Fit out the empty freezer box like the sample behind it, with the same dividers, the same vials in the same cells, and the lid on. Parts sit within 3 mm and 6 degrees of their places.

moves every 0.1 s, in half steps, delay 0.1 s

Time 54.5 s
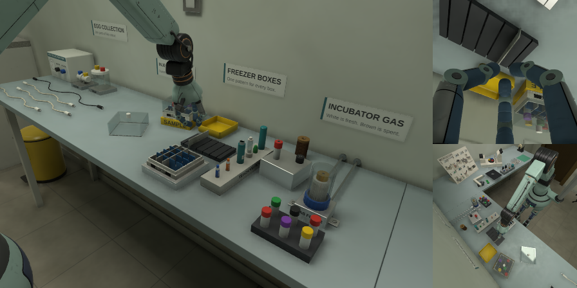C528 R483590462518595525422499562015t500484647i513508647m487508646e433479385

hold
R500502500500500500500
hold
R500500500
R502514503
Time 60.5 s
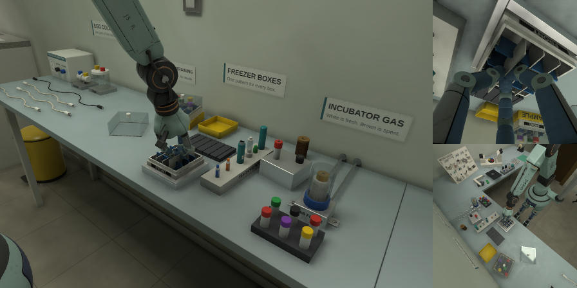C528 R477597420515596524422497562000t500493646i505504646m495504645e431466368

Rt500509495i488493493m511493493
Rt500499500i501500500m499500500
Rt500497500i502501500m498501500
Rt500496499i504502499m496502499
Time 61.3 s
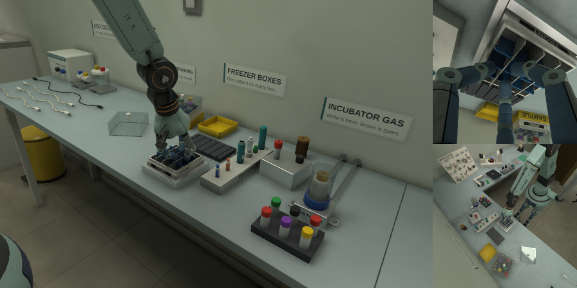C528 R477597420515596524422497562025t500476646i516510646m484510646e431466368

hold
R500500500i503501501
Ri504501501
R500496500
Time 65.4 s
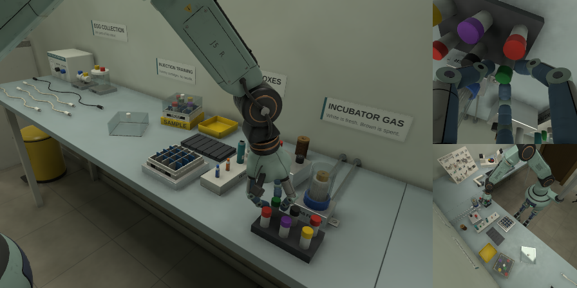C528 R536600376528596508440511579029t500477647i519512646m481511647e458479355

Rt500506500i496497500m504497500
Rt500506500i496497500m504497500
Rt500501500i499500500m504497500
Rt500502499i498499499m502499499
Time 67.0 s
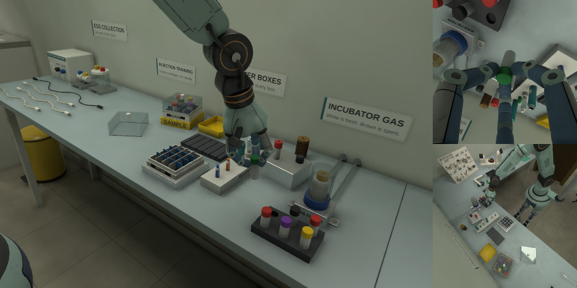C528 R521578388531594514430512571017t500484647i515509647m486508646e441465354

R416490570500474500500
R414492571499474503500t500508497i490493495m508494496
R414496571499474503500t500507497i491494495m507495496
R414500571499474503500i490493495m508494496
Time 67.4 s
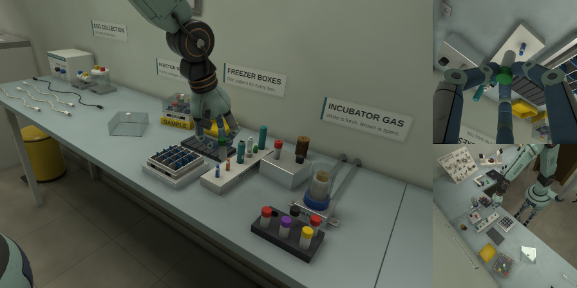C528 R503576404528594519418513556017t500484647i515509647m486508646e430460356

R414504571498474504500i492494495m507495496
R416508570499476505500t500508497i491494495m508495496
R419514568499478505500t500507497i492494496m507496497
R427518561499480505500t500508497i491494495m508495496
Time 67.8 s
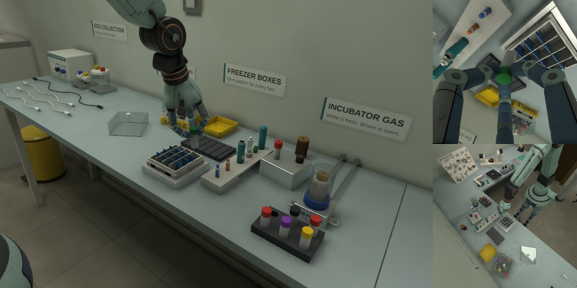C528 R484577419522595522409512540017t500484647i515509646m486508646e424459359

R441524549500486504500t500507497i492494496m507495497
R460526535i490494495m508495496
R479522519501498502500i492494496m507495497
R492512507
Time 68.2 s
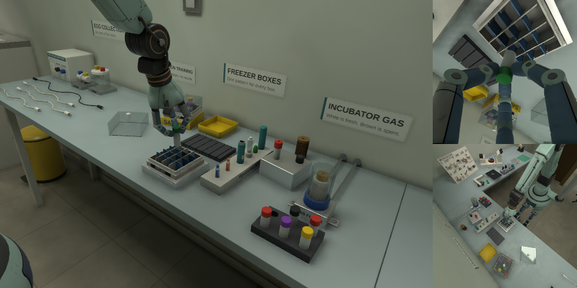C528 R473582428519595523406510532017t500484647i515509646m486508646e423460364

Rt500506497m506496497
hold
R500498500
R499504503497500502500
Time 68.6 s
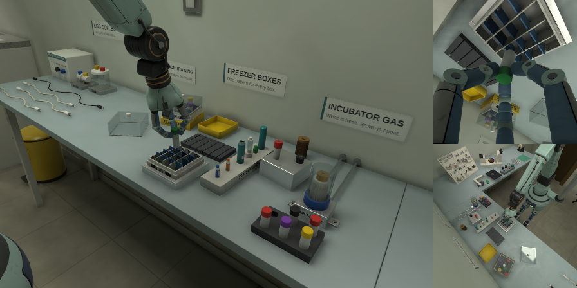C528 R472583429518595524406510532017t500483647i515509647m486508646e423461365

R499512503491500505500
R500520504490500506500
R501524502
R500526500
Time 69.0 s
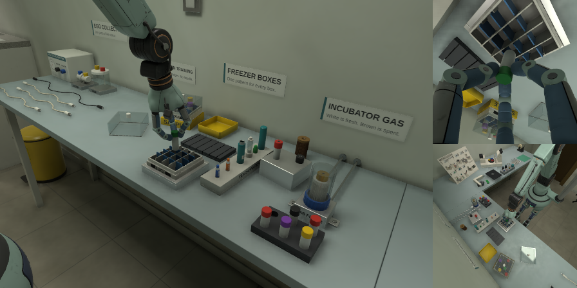C528 R472586429515597518405509531017t500483647i515509647m486508646e425463368

R499530498
R500530500
R500528500
R500524500
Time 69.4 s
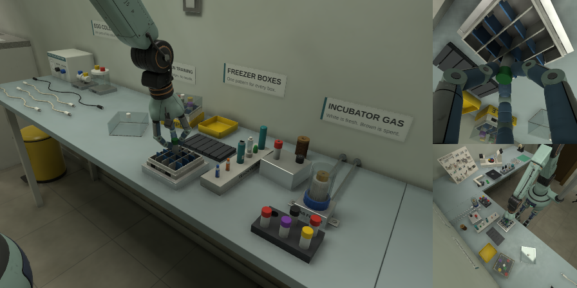C528 R472593429515597518406509532017t500483647i515509647m486508646e428466372

R500516500
R500508500
R500504500
hold
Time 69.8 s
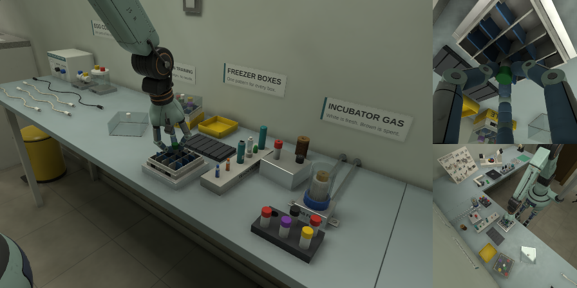C528 R472595429515597518406509532017t500483647i515509647m486508646e429467373

hold
Rt500503499i496497498m503498499
Rt500501500i499500500m501500500
Rt500498500i502501500m498501500
Rt500496500i504502500m496502500
Rt500495500i504502500m496502500
R500500500
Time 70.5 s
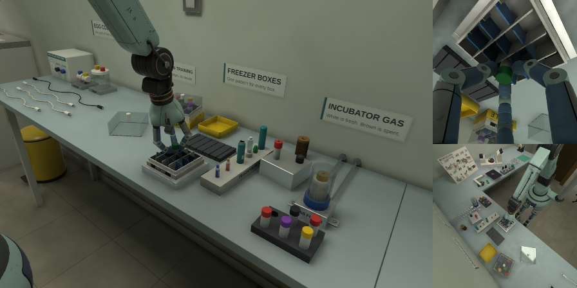C528 R472595429515597518406509532023t500480647i518510647m484510646e429467373

Ri501501500m498501500
hold
Rm499501500
hold
R500490500
R500472500
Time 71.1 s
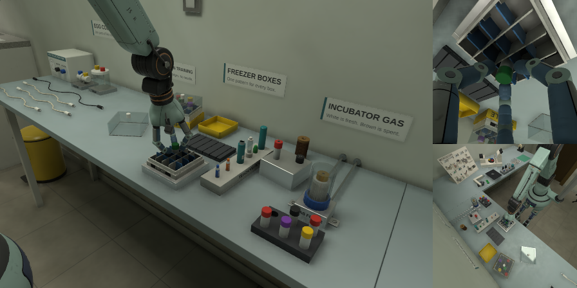C528 R472595429515597518406509532029t500477647i519511647m481511647e429467373

R507456491
R519446477502504499500
R537450460503512498500
R552464442507524496500
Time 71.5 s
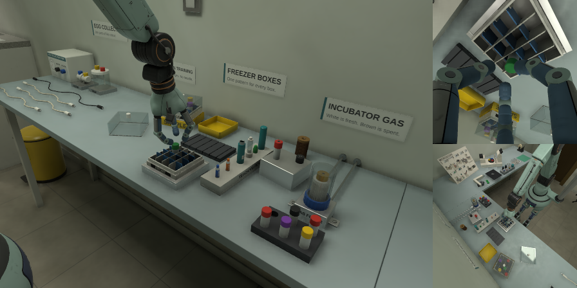C528 R475585426516597519406509534029t500477647i519511647m481512647e426463368

R562478429509530495500
R567486424510534494500
R568490423509536495500
R570494422506536499500
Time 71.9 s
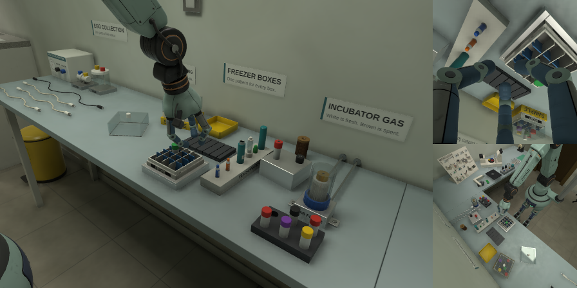C528 R489581411524595521417509555029t500477647i519511647m481512647e426459359

R569498420503536501500
R570502422503536501500
R570504422501536502500
R569506425498536504500
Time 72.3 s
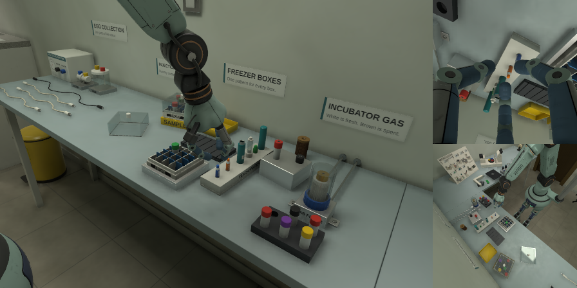C528 R506580392529594517437505577029t500477647i519511647m481512647e432460354

R566510427494536501500
R565512429489536502500
R562514436487530501500
R558518441487526501500
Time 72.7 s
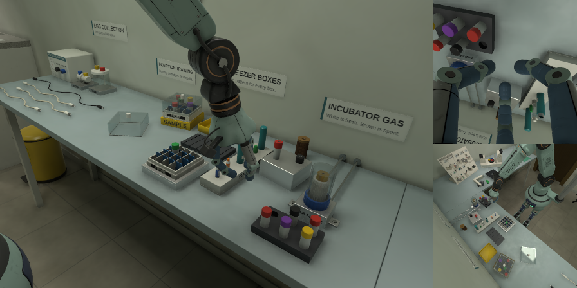C528 R518582378529596505456508589029t500477647i519511647m481512647e438463353

R545524450488518500500
R529528467493508500500
R517522481
hold
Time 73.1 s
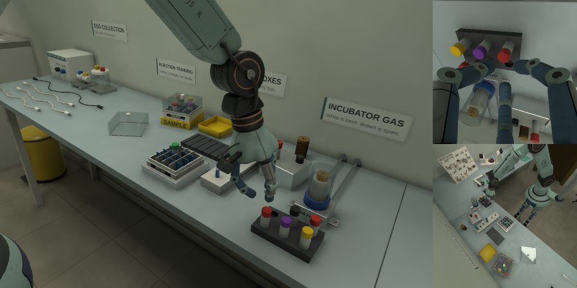C528 R527588368528596496465514593029t500477647i519511647m481512647e446468353

hold
hold
hold
R509520499499502498500
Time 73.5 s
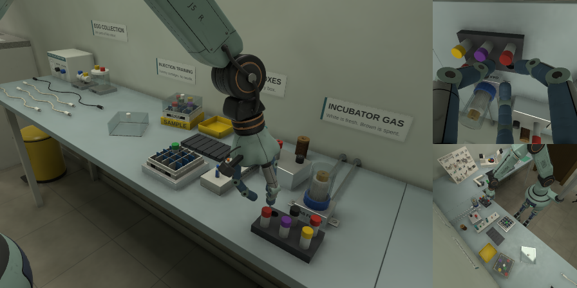C528 R527588368529596496465514593029t500477647i519511647m481512647e447469353

R518538499
R514540501
R504532500
R500526500
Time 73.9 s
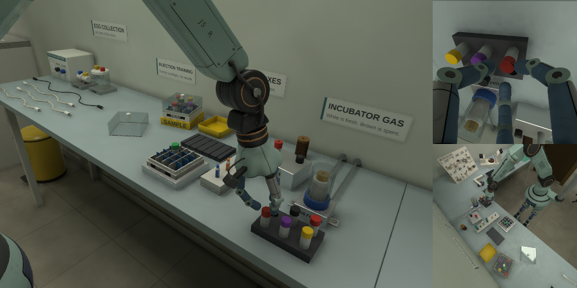C528 R530595368529596495466515593029t500477647i519511647m481512647e452473354

R497524499
R500516500
R500506500
hold
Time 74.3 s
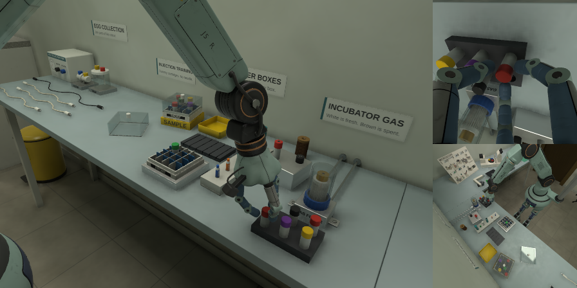C528 R530599368529595495466515593029t500477647i519511647m481512647e454475355

hold
Rt500506500i495497500m504497500
hold
Rt500506500i495497500m504497500
Rt500506500i495497500m505497500
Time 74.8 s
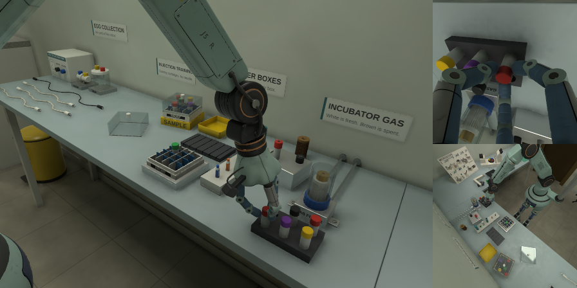C528 R530599368529595495466515593021t500482647i516509647m484509647e454475355

Rt500501499i499500499
Rt500504498i495497498m504498498
Rt500508496i491494495m508495495
hold
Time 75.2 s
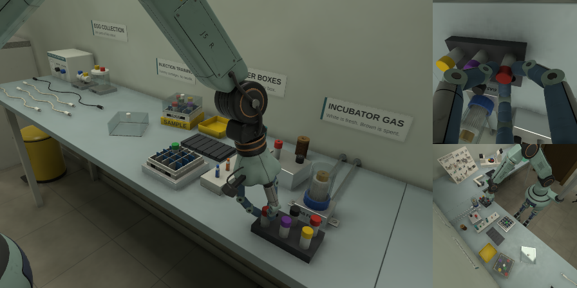C528 R530599368529595495466515593018t500483647i515509647m485509647e454475355

R500496500
R500480500m507496496
R500462500
R500444500
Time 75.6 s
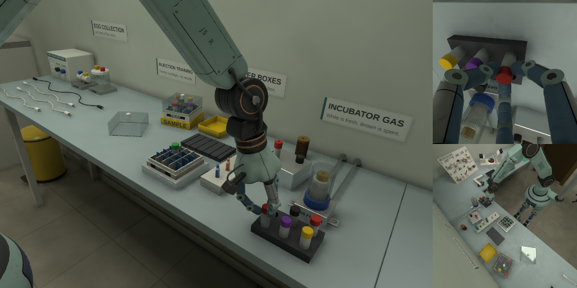C528 R530597368529595495466515593017t500484647i515509647m486508646e453474355

R496436505500498500500
R479434524504492500500
R462436546507484500500
R451448559509476499500
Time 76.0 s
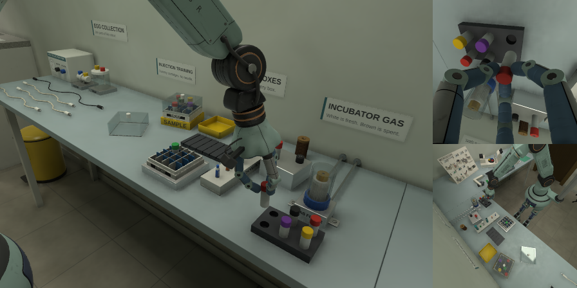C528 R527583371530595499462513592017t500484647i515509647m486509646e446468353

R447460564511468498500t500508496i490494494m508495496
R443470568510464497500i489493494m509495496
R441476569506464499500t500509495i488492493m510494495
R437478574503462498500t500508497i490493495m508495496
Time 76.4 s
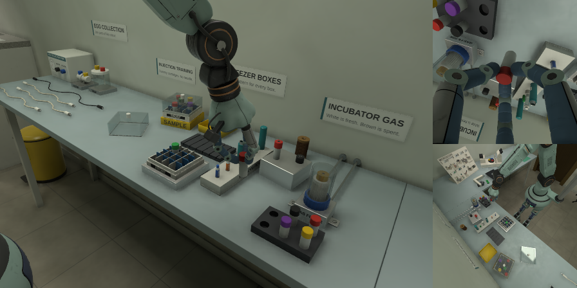C528 R515575386531595512442509581017t500484647i515509647m486509646e434461352

R436482577499462498500t500509496i489493494m509494495
R436484577496462498500i488493494m510494495
R437488579496462498500
R435492580497462499500
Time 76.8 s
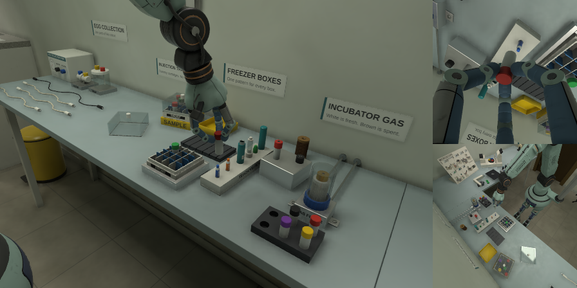C528 R501570402528594519422511561017t500484647i515509647m486508646e426457353

R437496579497464499500
R437500579495464499500
R435504580493462500500t500508497i490493495m508495496
R435512580494462501500t500507497i491494495m507496497
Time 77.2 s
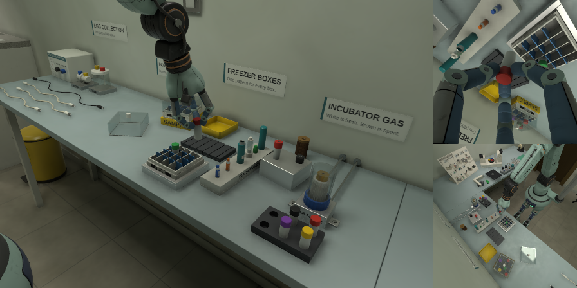C528 R487570420524595522408515537017t500484647i515509647m486508646e422457357

R438522576497464502500t500506497
R444534567498470501500t500507497i490493495
R453544555498480501500t500508496i489493494m509495495
R472544535500490500500t500509496i488492494m510494495
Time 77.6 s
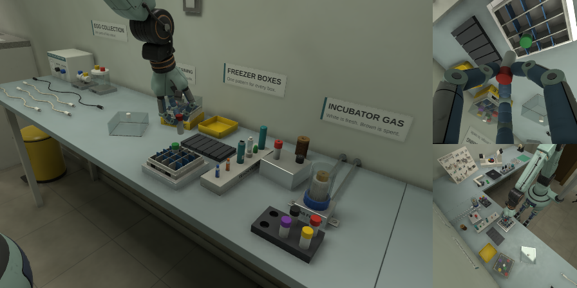C528 R473576435518595524402515514017t500484647i515509647m485508646e422460364

R487540517500494500500t500508497i490493495m509495496
R496524505t500506497i492494495m506496497
hold
hold
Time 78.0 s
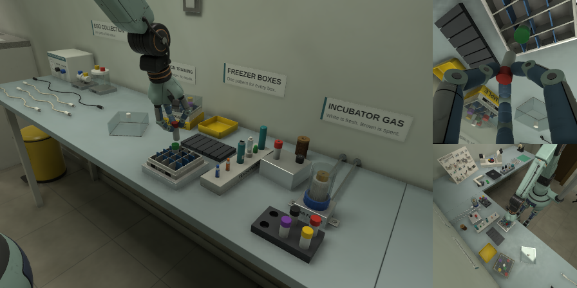C528 R471582439517596524402515510017t500484647i515509647m486508646e424463370

Rm507496497
R500502500501500502500
R502510499497500506500
R502520499492500510500
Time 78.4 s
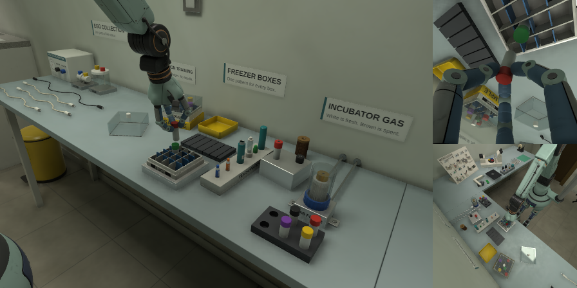C528 R471583438516596524402514510017t500484646i515508646m485508646e424463370

R500524500
R500526500
R500528500
R500530500
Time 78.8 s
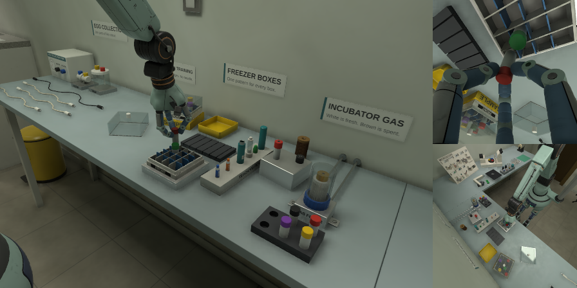C528 R471588438513597521401511510017t500484646i515508646m485508646e427466373

R500530500
R500526500
R500520500
R500514500
